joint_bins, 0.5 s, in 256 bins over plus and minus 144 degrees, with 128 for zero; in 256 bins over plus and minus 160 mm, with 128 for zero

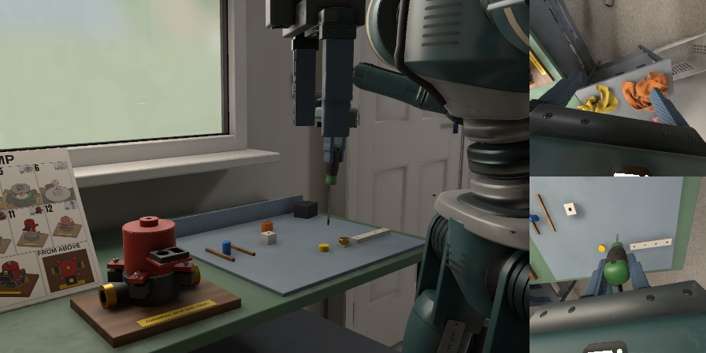R joints -55 29 66 133 65 -104 -143, 125 -491 220, 5 0 -100, -79 -62 -4, 31. L joints 102 72 -90 127 100 -97 56, 345 282 365, 0 0 -100, 0 100 0, 110. Torso joints 493. Base. Camera 451 739 393, -12 -98 -17, -99 13 0

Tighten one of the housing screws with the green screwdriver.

135 134 121 129 135 132 126 51 128 128 128 128 128 128 128 255 128 128 128 128
